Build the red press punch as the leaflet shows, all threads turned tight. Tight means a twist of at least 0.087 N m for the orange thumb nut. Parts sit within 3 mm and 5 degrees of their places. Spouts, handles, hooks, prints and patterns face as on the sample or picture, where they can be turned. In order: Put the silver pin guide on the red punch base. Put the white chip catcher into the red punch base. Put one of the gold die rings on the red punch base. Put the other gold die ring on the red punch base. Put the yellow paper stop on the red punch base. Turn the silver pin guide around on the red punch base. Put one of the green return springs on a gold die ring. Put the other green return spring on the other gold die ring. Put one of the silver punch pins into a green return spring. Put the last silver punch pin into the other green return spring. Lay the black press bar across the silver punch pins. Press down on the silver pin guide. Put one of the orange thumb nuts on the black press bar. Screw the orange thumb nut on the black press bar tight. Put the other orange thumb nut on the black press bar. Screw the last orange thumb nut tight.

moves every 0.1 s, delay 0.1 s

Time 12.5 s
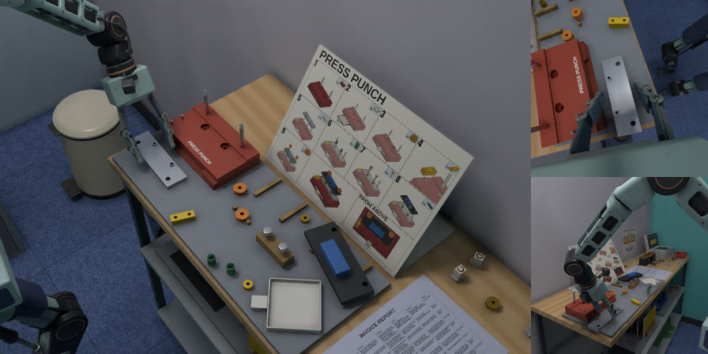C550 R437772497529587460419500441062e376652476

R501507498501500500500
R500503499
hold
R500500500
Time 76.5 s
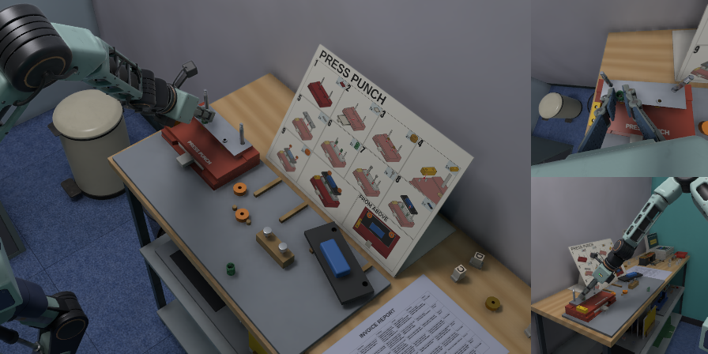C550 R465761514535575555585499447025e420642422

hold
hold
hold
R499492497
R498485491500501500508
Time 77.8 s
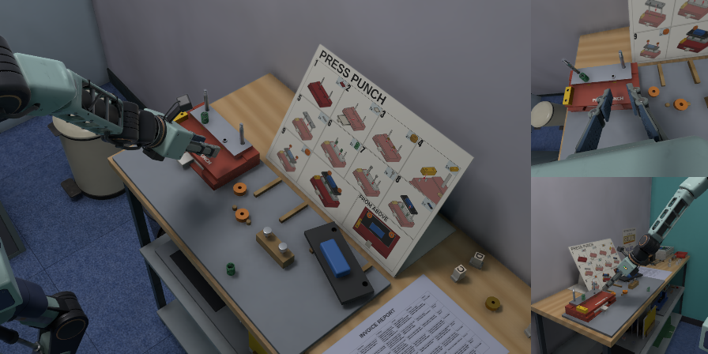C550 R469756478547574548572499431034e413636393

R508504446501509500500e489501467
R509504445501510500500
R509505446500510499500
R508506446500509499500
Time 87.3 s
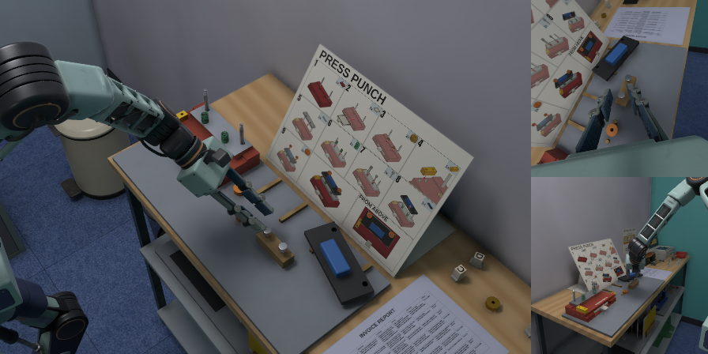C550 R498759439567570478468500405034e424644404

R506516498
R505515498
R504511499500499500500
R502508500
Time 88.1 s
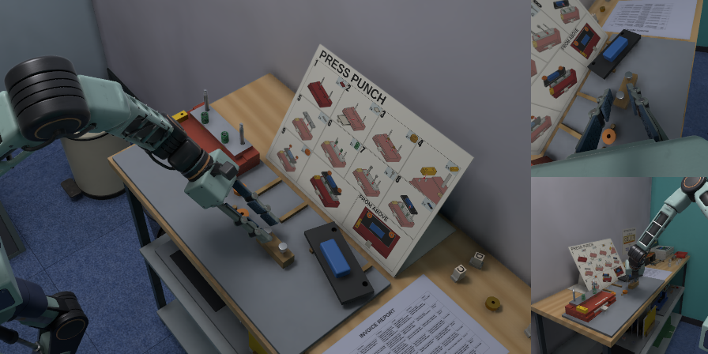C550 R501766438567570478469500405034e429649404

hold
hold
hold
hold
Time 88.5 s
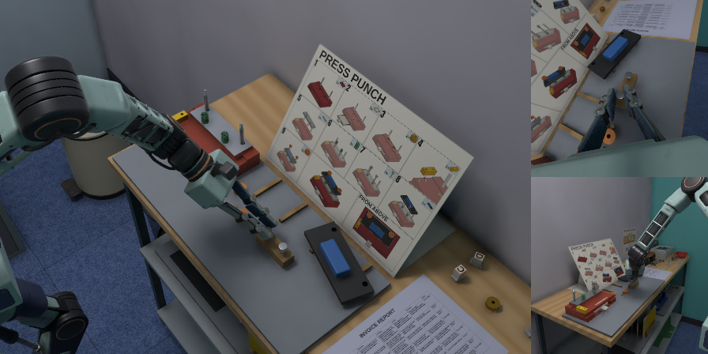C550 R501767438567570478469500405017e429649404

hold
R500492500500500500495
R499482501
R497472505
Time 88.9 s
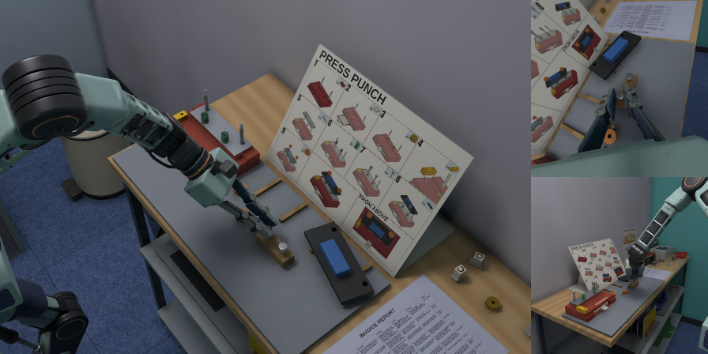C550 R501763438567570478469500405017e427646404

R494467512500499500500e480481501
R487472527500497500500e484485506
R481480538500496500500e489491514
R478486546499495500500e494496519
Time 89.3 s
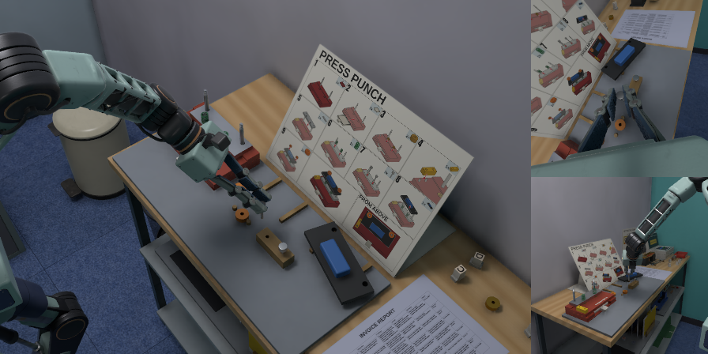C550 R496751449568571481472501404017e419640407

R478489547499495500500
R478492547500495500500
R478494547500495500500
R477495548500495500500
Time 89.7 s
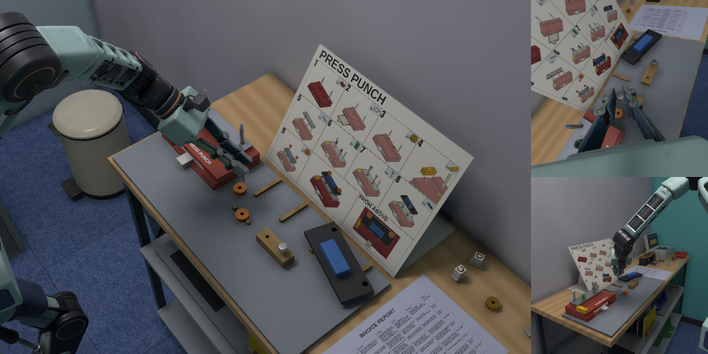C550 R486747470570570485480500402017e419640417

R477495548501494500500e503506521
R478495548501494500500e504508521
R477496548500495500500e503509525
R477497548500495500500e501510527
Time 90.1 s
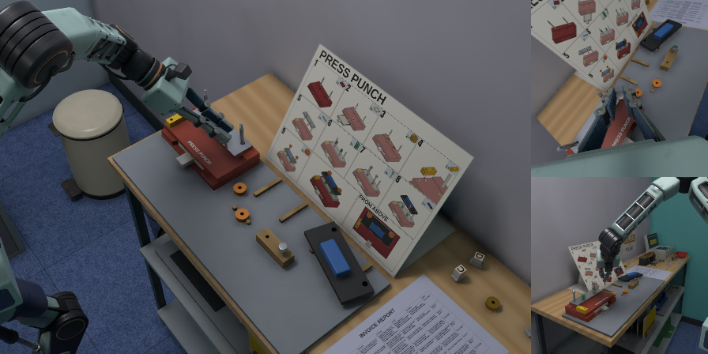C550 R475745491570571491487500401017e420643427

R477497547500494500500e500510527
R479498544501494500500e500510525
R482499539501495500500e500510523
R487502528500497500500
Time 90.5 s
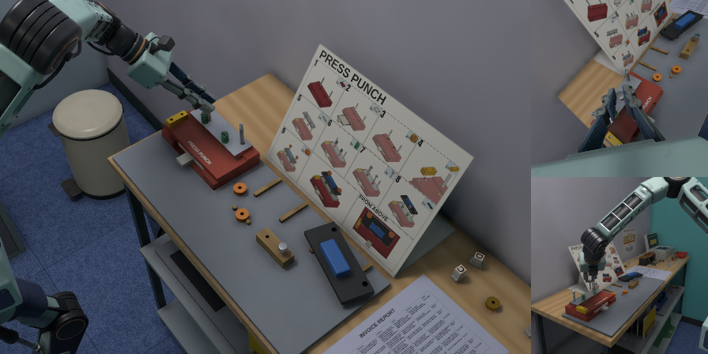C550 R466744510571571497495500400017e420648438

R491504519500498500500
R495504509
R498504503501499500500
hold
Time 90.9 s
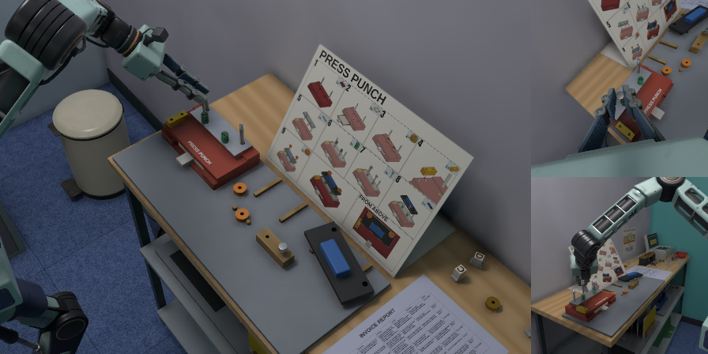C550 R463746515571571498497500400017e420650442

hold
hold
hold
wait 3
R501505500500500501500
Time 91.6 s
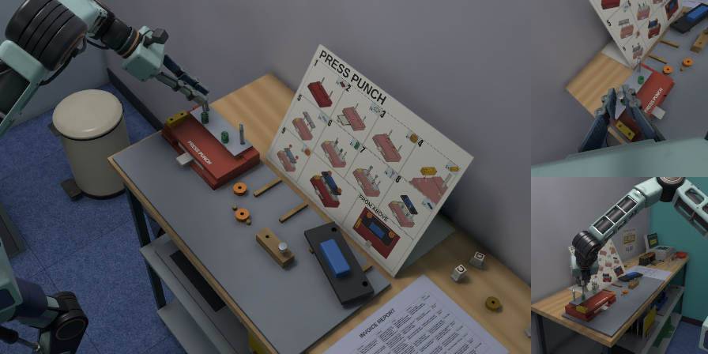C550 R464746515571571499497501400017e420650442

R501510500
R501513500500500501500
R500513500
R500510500
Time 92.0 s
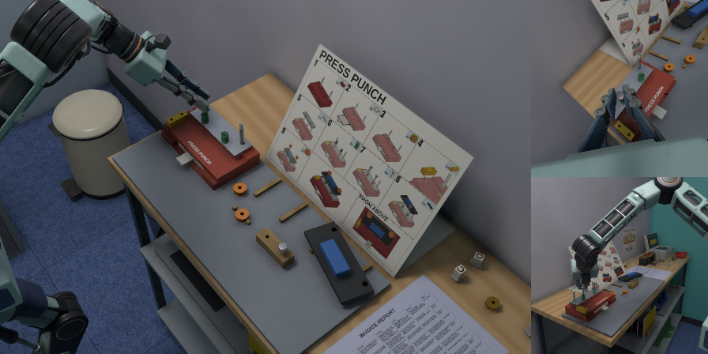C550 R464751515570572498497501400017e421652444

R500507500
R500505500
R500505500
hold
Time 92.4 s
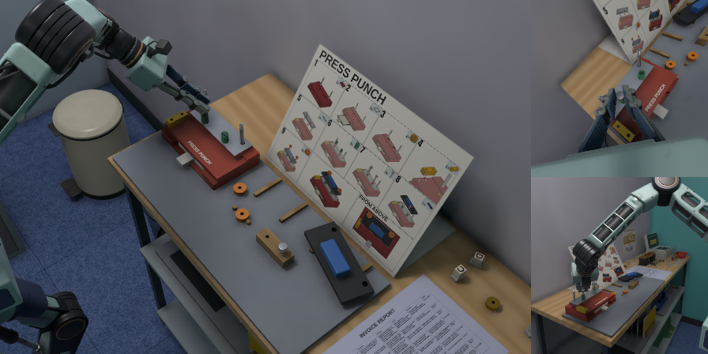C550 R464754515570572498497501400017e422654445

hold
hold
R500503500
R500507500
R500507500
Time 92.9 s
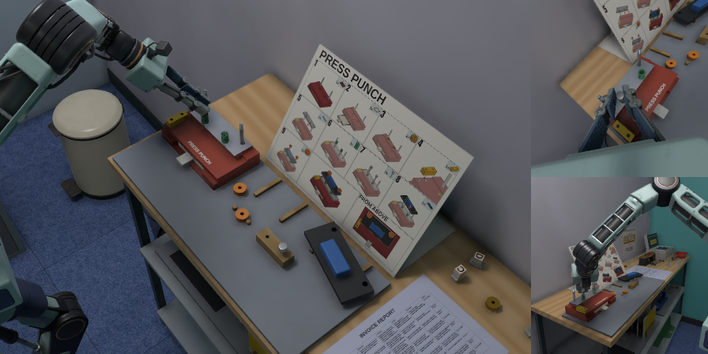C550 R464755515570572499497501400017e423654445

R500505500500500500510
R500503500500500500509
hold
hold
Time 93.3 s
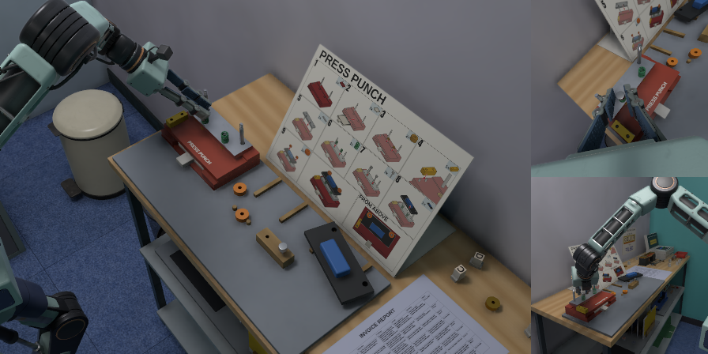C550 R464757515570572499497501400026e423655446

hold
hold
R499492496
R500486491500502500508
R506485478500505500500e499489484
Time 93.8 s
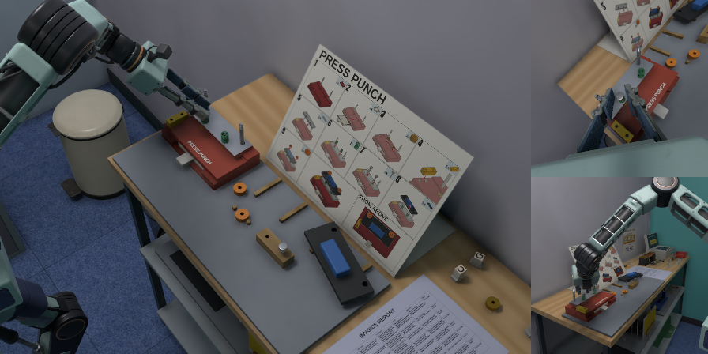C550 R464754513570572498496501400026e422653444

R514488466500507500500
R520492456500509500500
R522495453500510500500
R524497451499510500500
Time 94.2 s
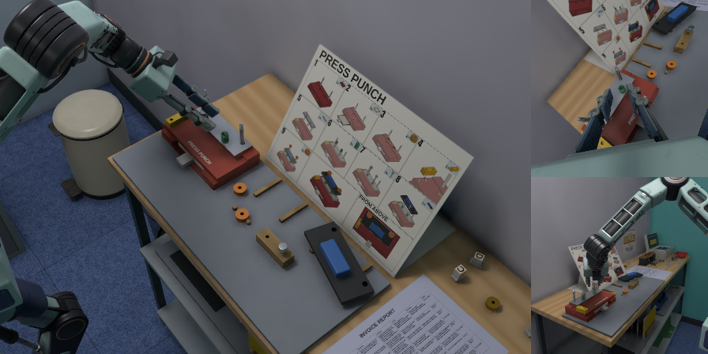C550 R471750496569571489484501401034e422647433

R524498451499510500500e502492475
R524499451500510500500e502495475
R525499451500510499500e501495477
R524500452499510500500
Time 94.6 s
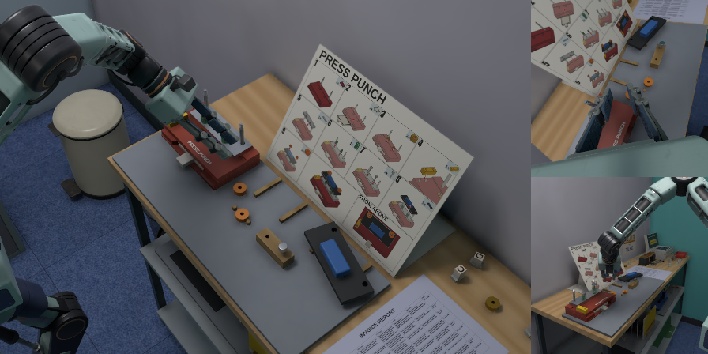C550 R482749474567571479470501405034e422644422

R525500452499510500500
R525501452500510499500
R525503452500510499500e504501481
R525504453499509500500e506504481
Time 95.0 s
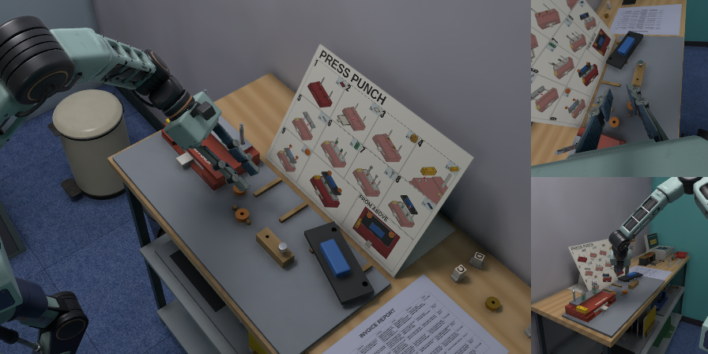C550 R493750453563571469455501410034e423643414

R525506454499509500500e506505483
R523509458500508500500e508506486
R521512463500507500500e509508488
R516514474500505499500e510510492
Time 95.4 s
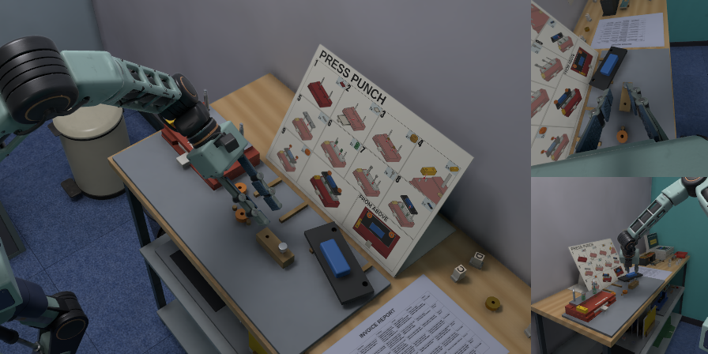C550 R504754434559571461445500417034e426645407

R510514485
R505509495
R502505498
R500502500
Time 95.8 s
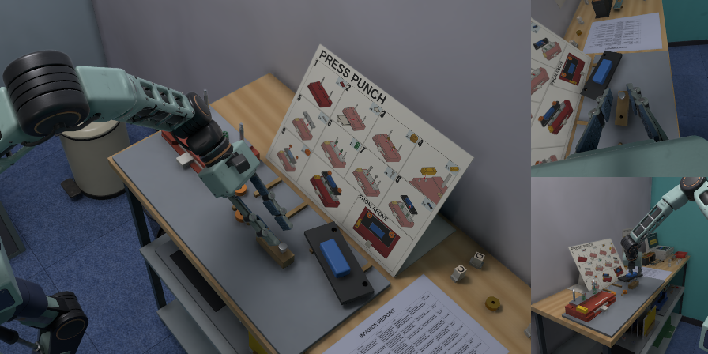C550 R507758430559570460443501418034e429648406

hold
hold
R500500500
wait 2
R502507499
R504514498
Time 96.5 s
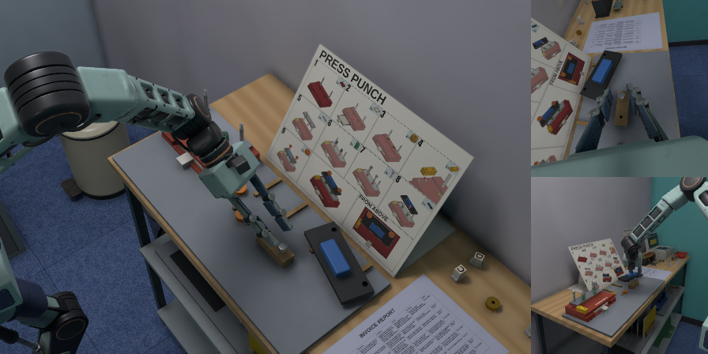C550 R507759430559570460443501418034e429649406

R505517497
R505514497
R503511498
R502507499
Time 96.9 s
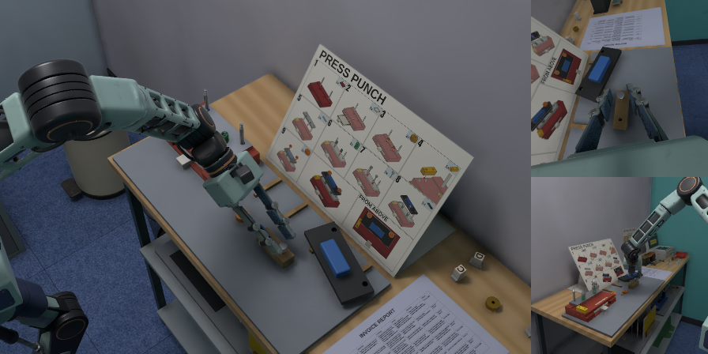C550 R509765429559570460443500418034e433653407

R501503499
hold
R500500499500501500480
R500500500
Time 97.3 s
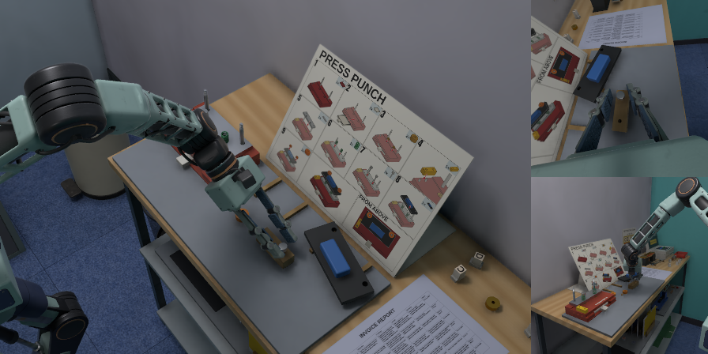C550 R509766428559570460443501418034e433654407

hold
hold
hold
hold
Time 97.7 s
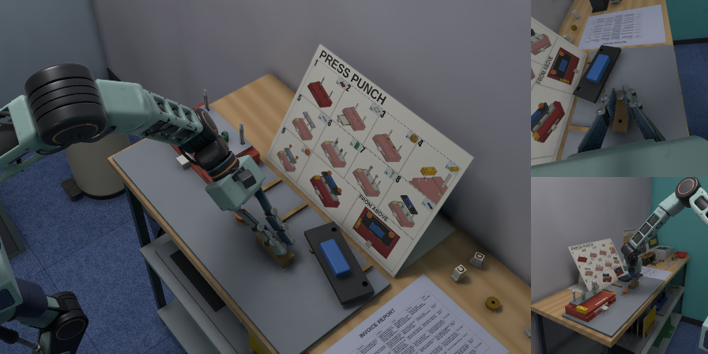C550 R509767428558570460443501418017e433654407

R500500500500499500495
hold
hold
hold
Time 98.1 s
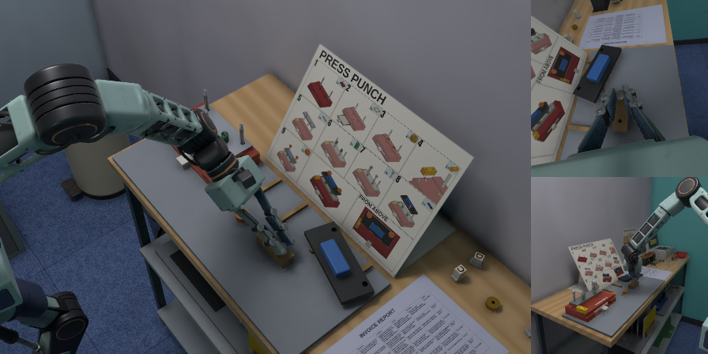C550 R509767428559570460443501418017e433654407

hold
R500491500
R499481501
R496473508500499500500
R493470517500496500500
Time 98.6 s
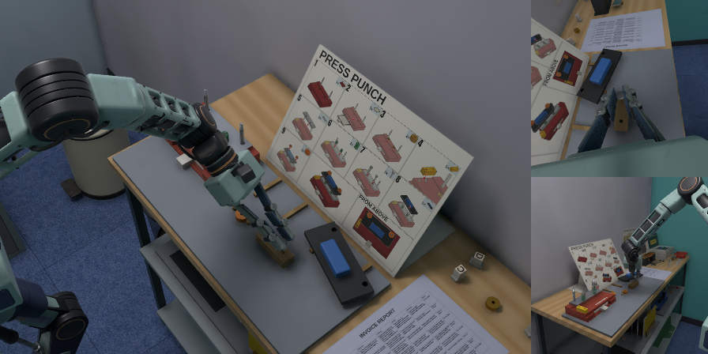C550 R508760429559570461444501417017e430649406

R486474532500493500500e486485505
R480482543499491500500
R478488547499489500500
R478490549500488500500
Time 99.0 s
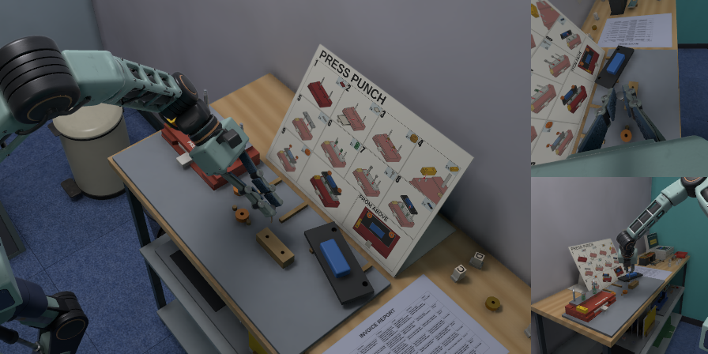C550 R501751447564570468456500410017e424644411

R477491549500489500500
R477492549500489501500e496498514
R477494549500488501500e498500513
R478494548500488500500e497500515
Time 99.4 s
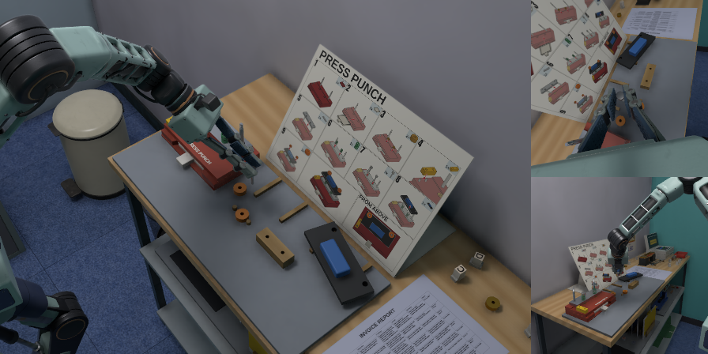C550 R491747468568570480472500404017e422642418

R477494550501488500500e497501517
R478494549501489500500e498502517
R480496545500489500500
R482497541500490500500
